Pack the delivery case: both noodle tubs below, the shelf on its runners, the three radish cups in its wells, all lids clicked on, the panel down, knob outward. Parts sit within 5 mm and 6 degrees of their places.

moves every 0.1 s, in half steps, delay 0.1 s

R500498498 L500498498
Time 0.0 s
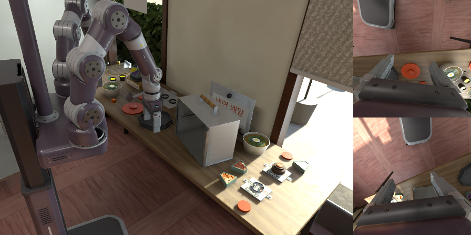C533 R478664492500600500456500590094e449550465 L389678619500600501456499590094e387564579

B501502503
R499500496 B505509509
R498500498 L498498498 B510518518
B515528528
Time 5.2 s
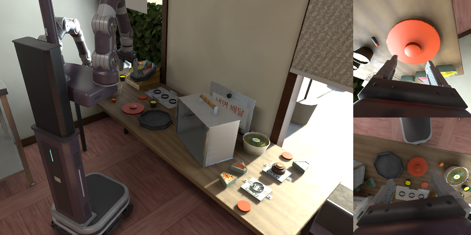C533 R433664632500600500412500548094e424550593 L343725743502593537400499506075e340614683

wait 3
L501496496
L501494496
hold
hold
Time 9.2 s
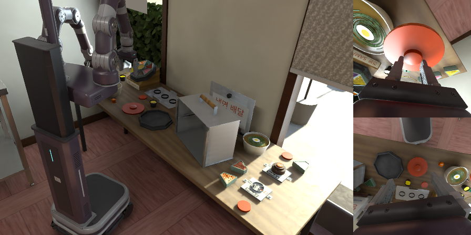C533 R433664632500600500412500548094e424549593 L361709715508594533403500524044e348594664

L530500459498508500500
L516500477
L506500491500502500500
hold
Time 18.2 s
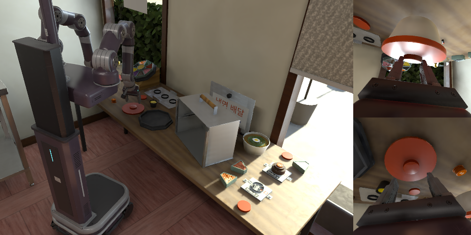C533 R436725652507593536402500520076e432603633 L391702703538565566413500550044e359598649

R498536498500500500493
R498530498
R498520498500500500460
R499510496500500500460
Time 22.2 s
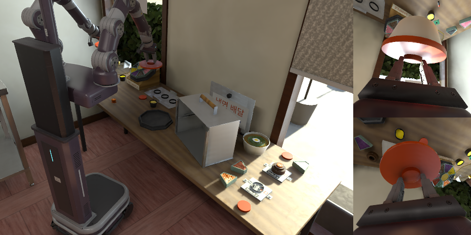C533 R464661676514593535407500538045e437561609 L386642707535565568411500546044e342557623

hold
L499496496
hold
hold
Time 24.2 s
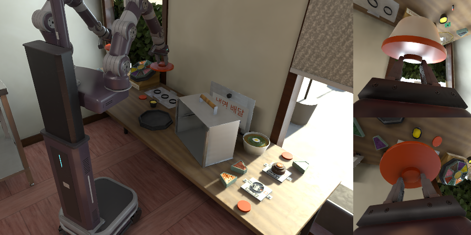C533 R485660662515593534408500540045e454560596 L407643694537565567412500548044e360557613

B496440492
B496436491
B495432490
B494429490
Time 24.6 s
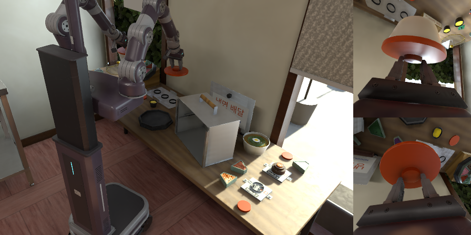C533 R509660646516593534409500542045e475560581 L432643679538565566414500550044e381557600

B494427490
B495425489
B495424489
B494424489
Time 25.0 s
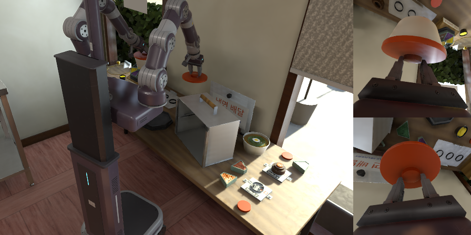C533 R537660624517593534411500545045e500560561 L461642660540565565415500553044e407557583

B494424489
B494425489
B495427489
B495429490
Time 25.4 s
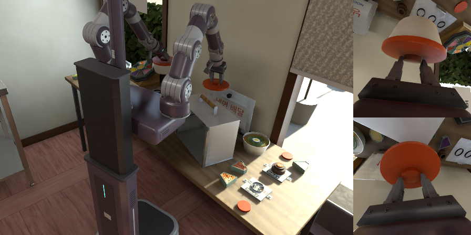C533 R565660601518593533412500548045e526560540 L490642640542565563417500555044e434557564

B495431490
B495434491
B495439491
B496444492
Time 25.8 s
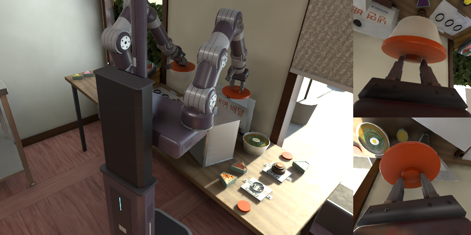C533 R589660580519593533414500550045e549560519 L516642621544565562418500558044e458557547

B496448492
B497453493
B497460494
B498466495
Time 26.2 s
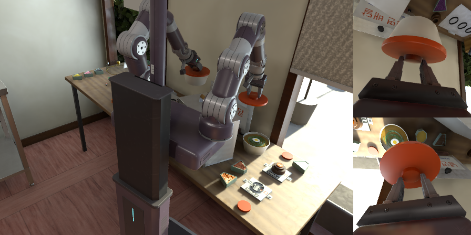C533 R607660564519593532415500552045e566560503 L534642606545565561420500560044e476557533

B498472496
B499479497
B499486498
hold
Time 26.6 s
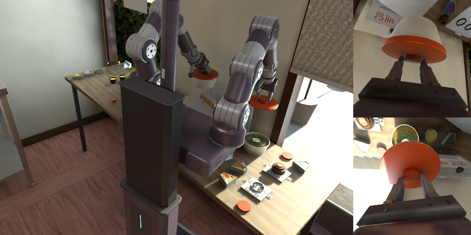C533 R616660556520593532415500553045e576560494 L544642599546565561420500560044e486557525

R496498501
hold
hold
hold
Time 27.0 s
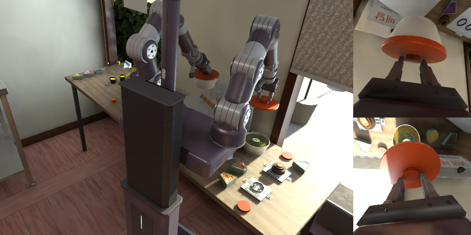C533 R616660556520593532415500553045e577560493 L544643599546565561420500560044e487557524

hold
R506516487500502500500
R510538477500504500500
R518568467498508502500
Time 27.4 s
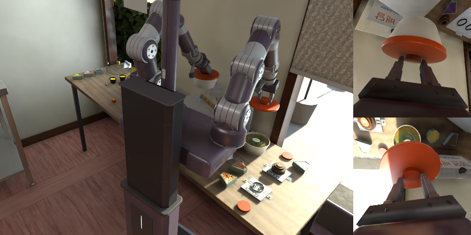C533 R617662554520593531416500554045e577561493 L544642598546565561420500560044e487557524

R524588456498512502500
R529598450498514502500
R530600446498514502500
R528600446498514502500
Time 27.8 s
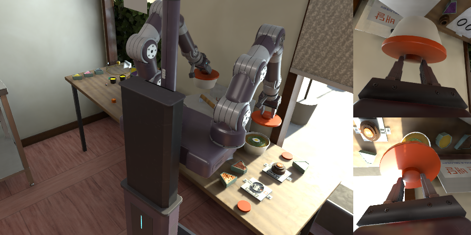C533 R622681546521594528420499561045e585569497 L544642599546565561420500560044e487557524

R528600448500514500500
R529596450500514500500
R527588452500512502500
R521566461500510502500
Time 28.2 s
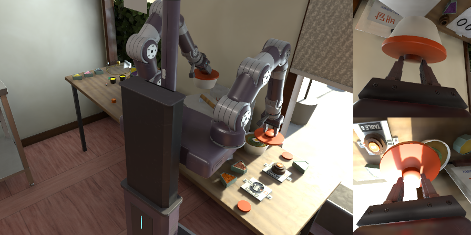C533 R628702536523594524427500568045e595582500 L544642598546565561420500560044e487557524

R515542474500506500500
R506518487
Re478522478
R498498498500502500500
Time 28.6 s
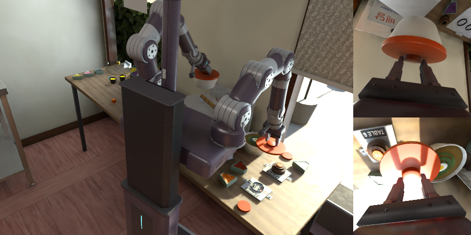C533 R631710531523594523429500571045e600591500 L544642598546565561420500560044e487557524

R498498500
Re460526462
Re460524460
Re460524460
Re462524461
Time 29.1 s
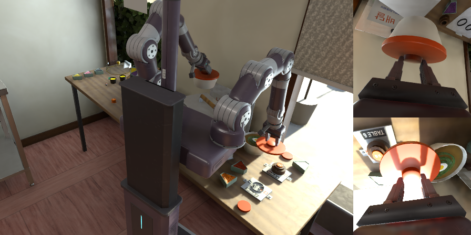C533 R631710532523595523430500571045e600591500 L544642598546565561420500560044e487557524

Re462524461
Re462524461
Re474514477
R498496500
Re474516477
Re462524463
Re476518477
Re476518477
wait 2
R491498515500496500500
R482500533500490500500
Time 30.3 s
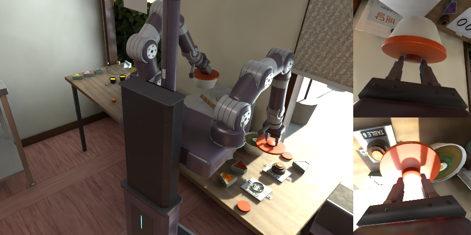C533 R631710532523595523430500571045e600590500 L544642598546565561420500560044e487557524

R470500556500484500500
R460502574500480500500
R455504581500480500500
R458504576500482500500e475514548 Le500502500
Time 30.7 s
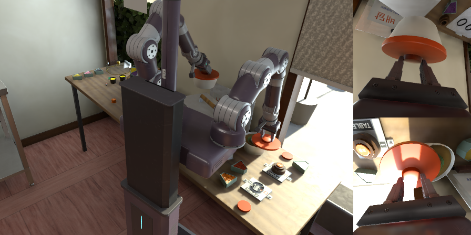C533 R626710542520595525423500564045e596592506 L544642598546565561420500560044e487557524

R469510551500488500500e487514540 Le498500500
R481518527500492500500e495518528 Le500500498
R490520510e497520516
R496516501e503518507
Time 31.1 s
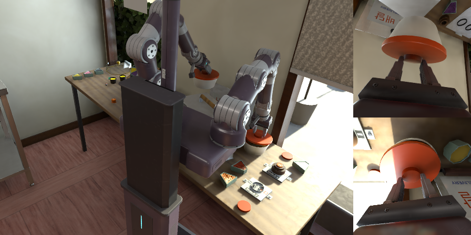C533 R620713554518595526417500556045e592596513 L544643599546565561420500560044e487557524

R495510495e501512504
R495506491502500498500e502506500
R495506493507500497500e502506500
R497506495509500494500e500508502
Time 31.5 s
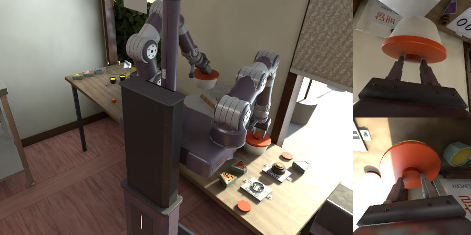C533 R619716554518595527417500556045e593598514 L544642598546565561420500560044e487557524

R499504496507500495500
hold
hold
hold
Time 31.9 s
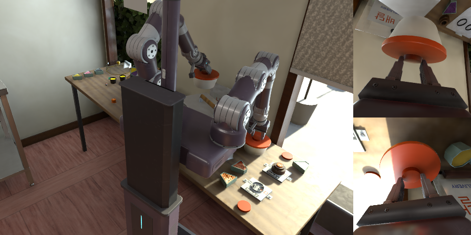C533 R619717554520593531417500556045e593599514 L544642599546565561420500560044e487557524

hold
hold
hold
R501498496
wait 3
R500510498
R500524498
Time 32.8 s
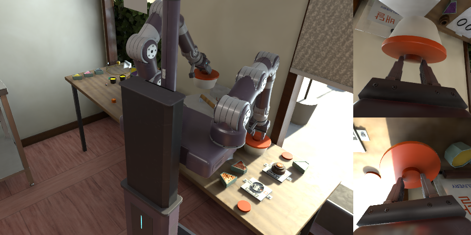C533 R619717553520593531417500556045e593599514 L544642599546565561420500560044e487557524

R498534498
R498544498
R499546496
R499540496
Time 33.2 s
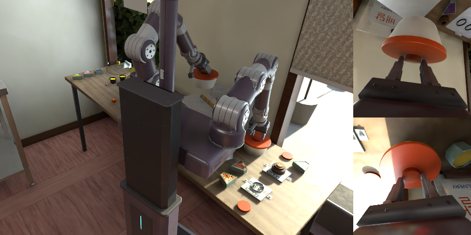C533 R619718554522592532417500556046e593601514 L543642598546564561420500560044e487557524

R499518496
R499500496498500502510
R499496496502500498507
R500492498511500494500
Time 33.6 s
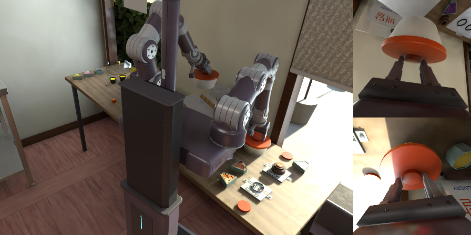C533 R619719554521592532417500556055e593601514 L544643599546565561420500560044e487557524

R495498493521502487500
R497498495527502483500
R497498495530500479500
R498496498530500479500
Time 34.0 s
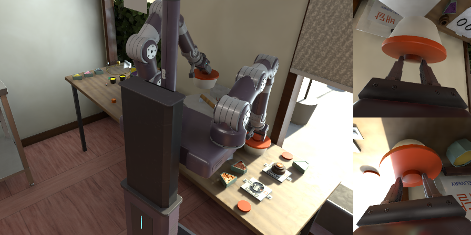C533 R619718553530584545418500557052e593602514 L544642598546565561420500560044e487557524

R498496498530500479500
R499496496527500483500
R499496496521500485500
R498494498514500490460
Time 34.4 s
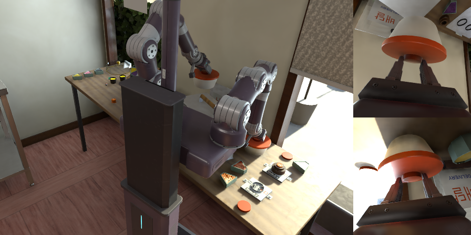C533 R619718553541569560417500556052e593608514 L544642599546565561420500560044e487557524

R498496500507500495460
R498498498504500499460
R498498498502500500490
R498498498500500500490
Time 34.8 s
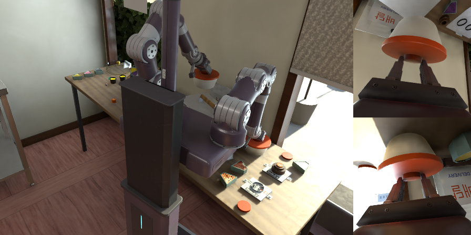C533 R619718553543565563417500556045e593611515 L544642599546565561420500560044e487557524

R498498498500500500490
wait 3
R500486498
R500474498
R500466498
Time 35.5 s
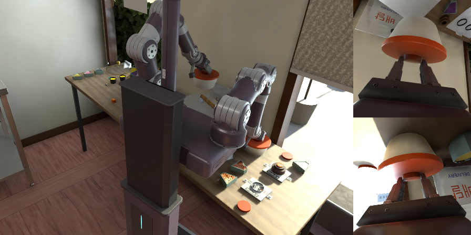C533 R619717552543565563417500556045e593611515 L544643599546565561420500560044e487557524

R498468498
R498478498
hold
hold
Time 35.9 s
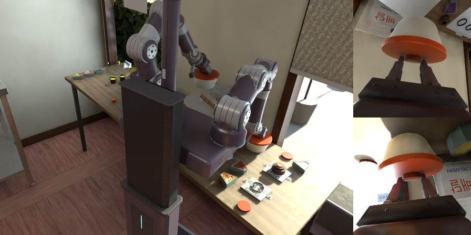C533 R619712552543565563417500556045e592605514 L544642598546565561420500560044e487557524

hold
hold
hold
R498476498 L496480497
R498454498 L498464498
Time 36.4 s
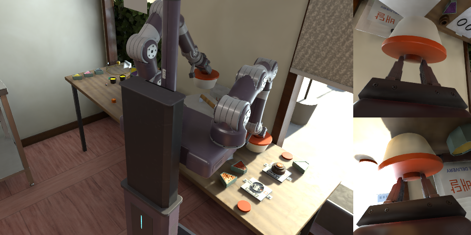C533 R619712552543565563417500556045e592605514 L544642598546565561420500560044e487557524

R500436498 L498458498
R501432496 L499464496
R511444484502504500500 L498476498
R526462466502510498500
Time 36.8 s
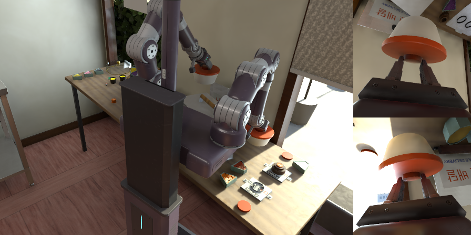C533 R619700552543565563417500556045e591595511 L544635598546565561420500560044e485554521

R549480440500518498500
R565486420500526500500
R573490407502528500500
R574492405502530498500
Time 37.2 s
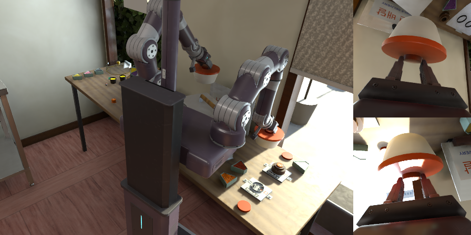C533 R630696539551565556426500567045e596590504 L544635599546565561420500560044e485554521

R571496407500530498500
R564496416500528500500
R548496435500520500500
R530496459500512500500
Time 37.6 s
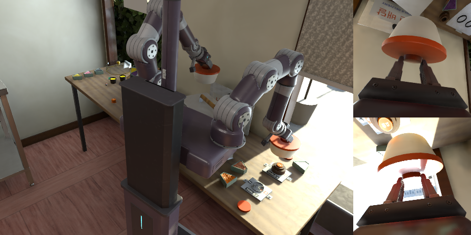C533 R644696521561565545441499580045e605589493 L544635598546565561420500560044e485554521

R514496480500506498500
Re509498506 Le507488507
hold
R496496499500500500500
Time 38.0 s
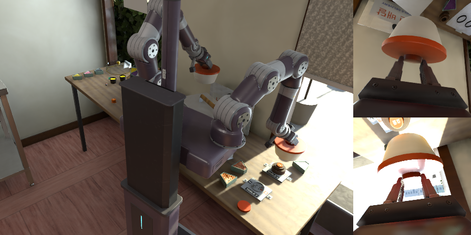C533 R647696517563565543444500583045e608589490 L544635598546565561420500560044e485553521

hold
hold
hold
L496496497
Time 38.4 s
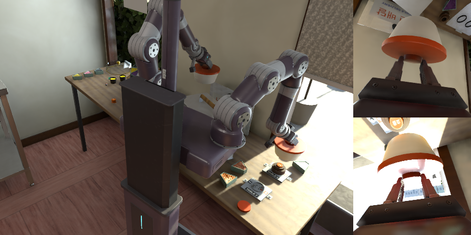C533 R647696517563565543444500583045e608589490 L544635598546565561420500560044e485552522

R496496499 L494496499
hold
hold
hold
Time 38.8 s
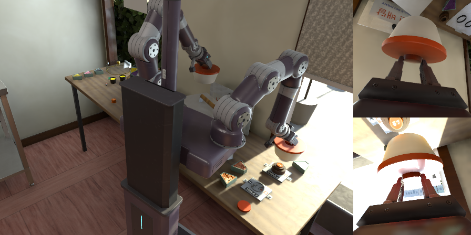C533 R647696517563565543444500583045e608589490 L544635598546565561420500560044e485552522

B498501498
B494505493
B487512485
B480518477
R490490498 B473524470
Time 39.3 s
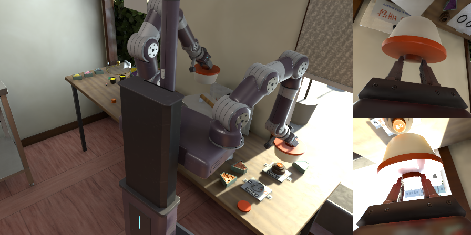C533 R645696514563565542445500584045e605589488 L544635597547565560422500562044e483552521

B467530463
B461535456
B457539450
L496498499 B453543445
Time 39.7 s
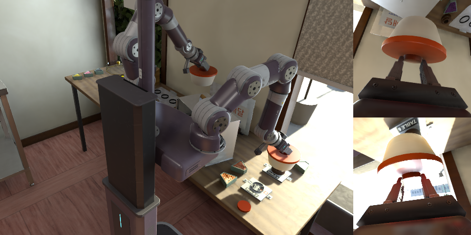C533 R631696496567565535454500589045e589589475 L539635589553565555428500570044e471552520

B450546442
B448548440
B447550438
B446551437
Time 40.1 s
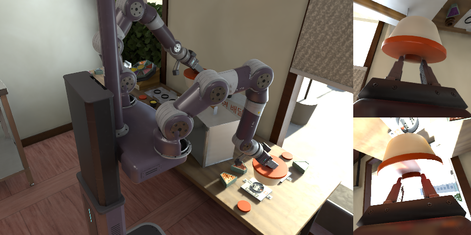C533 R606696471572565523469500595045e562589457 L531635578561565545441500581044e453552522

B447550438
B449548440
B451545442
B454542446
